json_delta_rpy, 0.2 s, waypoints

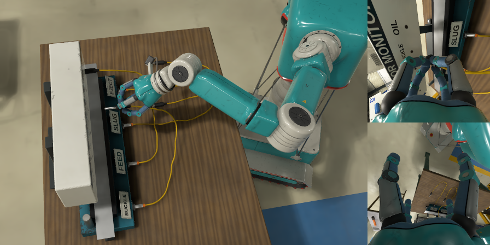R 290 12 337, 0 0 -100, 0 100 0, 126, tips 0 -73 123, 72 0 123, 0 72 123, -72 0 123. L 544 573 185, 71 25 -66, -20 -82 -53, 5, tips 0 12 120, 4 0 117, 0 -6 118, -17 0 122. Camera 293 1124 1131, 7 -50 -87, -97 -24 6

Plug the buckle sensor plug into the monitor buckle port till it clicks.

{"right": {"position": {"x": 0.5, "y": -0.2, "z": 0.0}}, "left": {"position": {"x": 24.9, "y": 9.2, "z": 0.5}, "rotation": {"roll": 0.2, "pitch": -0.3, "yaw": -0.2}, "grip": 0.00, "thumb": {"thumb_x": 0.0, "thumb_y": -14.3, "thumb_z": -8.1}, "index": {"index_x": -13.2, "index_y": 0.0, "index_z": -9.2}, "middle": {"middle_x": 0.0, "middle_y": 15.2, "middle_z": -10.1}, "ring": {"ring_x": 27.1, "ring_y": 0.0, "ring_z": -17.0}}}
